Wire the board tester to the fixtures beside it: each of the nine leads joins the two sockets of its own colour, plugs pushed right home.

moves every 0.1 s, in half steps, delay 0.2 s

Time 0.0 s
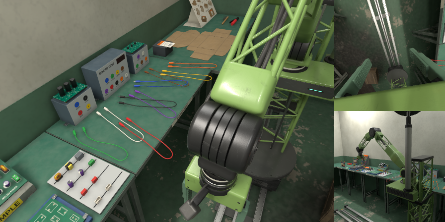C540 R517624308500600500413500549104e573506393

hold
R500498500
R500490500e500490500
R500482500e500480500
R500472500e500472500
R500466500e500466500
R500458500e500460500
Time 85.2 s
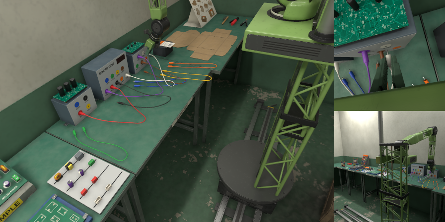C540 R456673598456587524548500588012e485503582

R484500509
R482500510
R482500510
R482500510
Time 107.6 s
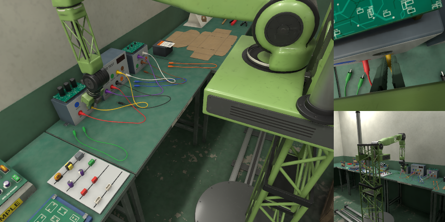C540 R386687480457587524548499588012e416516464

hold
hold
R502498499
R507488496
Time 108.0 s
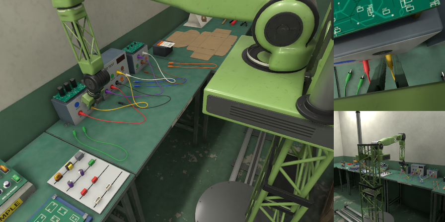C540 R386687480456586525548499588019e416516464

R514480497
R533474502500496500500
R552474512500494500500
R573482526500492500500
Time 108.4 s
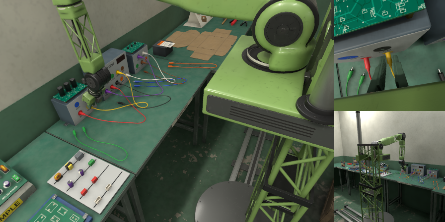C540 R391682480456586524546499589019e417513465

R585492535500490500503
R591496541497488499500
R593494540497488499500
R592494539500488500500
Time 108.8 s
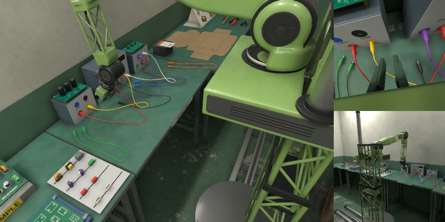C540 R407680487454587521541500591022e425511480

R586496537500488500500
R572496531500490500500
R556496524500494500500
R534498513500496500500
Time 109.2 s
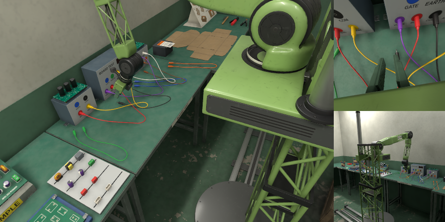C540 R426679495453586517533500595022e437511498

R515500507
R505500504
hold
R500500500
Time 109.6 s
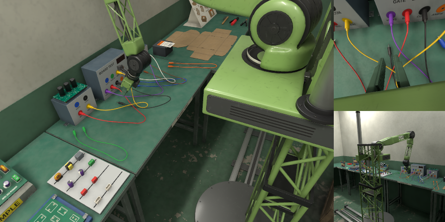C540 R431678497452586516531500595022e441511503

hold
R501502497
R503506494500508500500
R503512489499514498500
R493524492499510498500
R485538501500506500500
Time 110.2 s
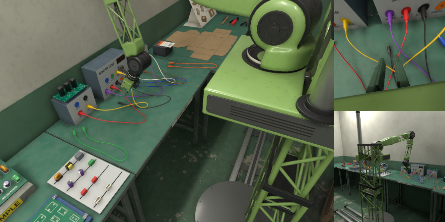C540 R431680496454587518536500593022e439513501

R474554512
R466564514
R469558515
R479544512500500500495
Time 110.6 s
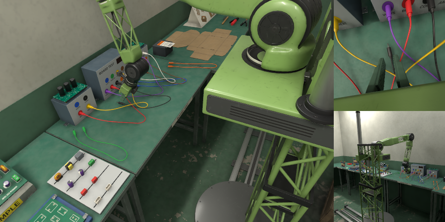C540 R425692498454587519538500592022e436523500

R486526508
R493514504
R496506502
hold
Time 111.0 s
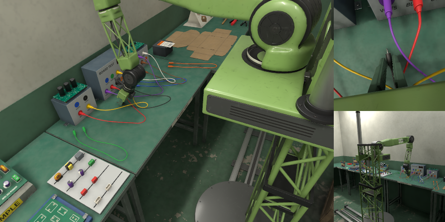C540 R422698499454587519538500592017e434529500

R500500500500500500483
hold
hold
hold
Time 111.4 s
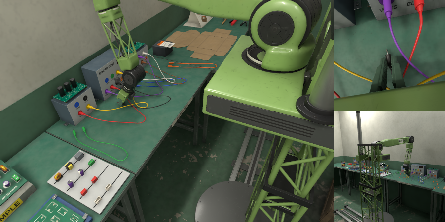C540 R422698499454587519538500592012e434529500

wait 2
R508486498
R515470494
R521452488
R519442481
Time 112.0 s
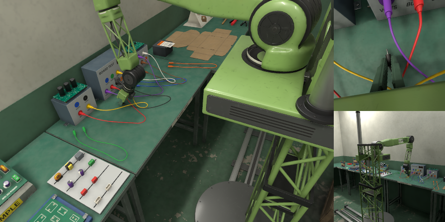C540 R424695499454587519538500592011e435526500

R487448473500502500500
R453462464500504500500
R424468457502506499500
R411468453502508499500
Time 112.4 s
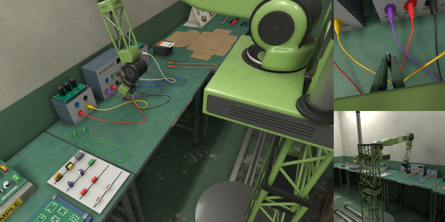C540 R423685494454587519539500592011e432516493

R405466452500508500500
R406468453500508500500
R419472460500508500500
R434476468500506500500
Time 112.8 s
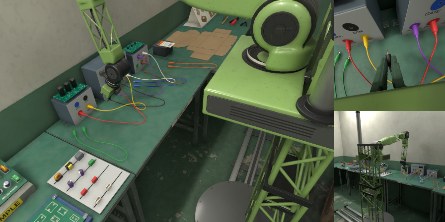C540 R404678484456587522544500590011e422507472

R457486480
R478492489
hold
hold
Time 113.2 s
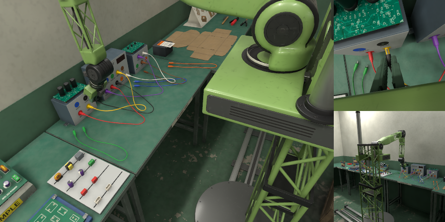C540 R392674478456587524547499588011e419503463

R500500500
R500500500500502500500
hold
R500500500500500500500
hold
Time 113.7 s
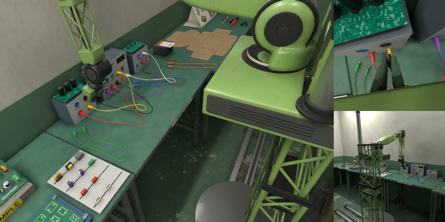C540 R392673478456587524548500588011e419503462

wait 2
R494498501
R489498504
R486498508
R486500508
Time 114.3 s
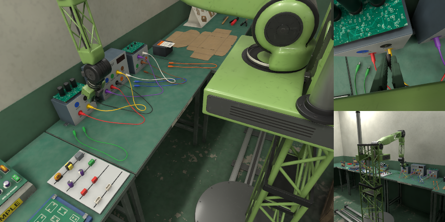C540 R390673478456587524548500588011e419503462

R484500509
R482500510
R479500512
R481498511
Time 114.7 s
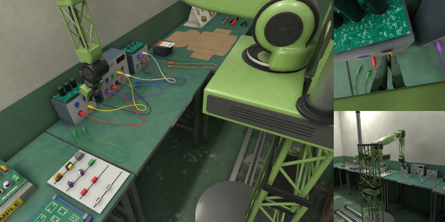C540 R387673480457587524548500588011e419503463

R482500510
hold
hold
R493500504
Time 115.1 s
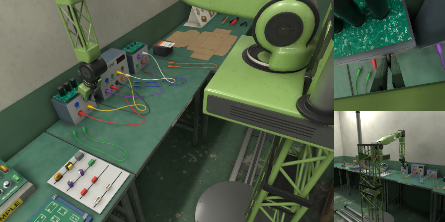C540 R386673480458587524548500588011e419503463

R498500501502500504510
R500500500502500504508
hold
hold
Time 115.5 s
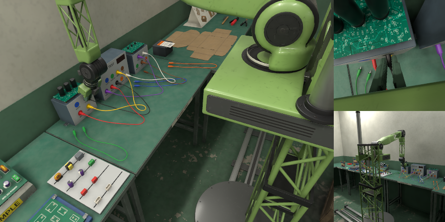C540 R386673480457587524548500588020e419503463

R500498500
R504492498
R509484495
R514472492
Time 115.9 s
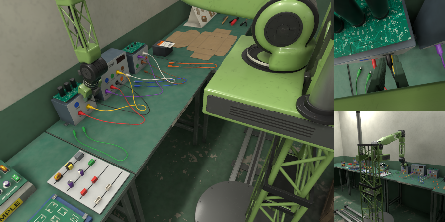C540 R387672480456587524548500588020e419502463

R518464490
R516468491
R511478494
R505492497
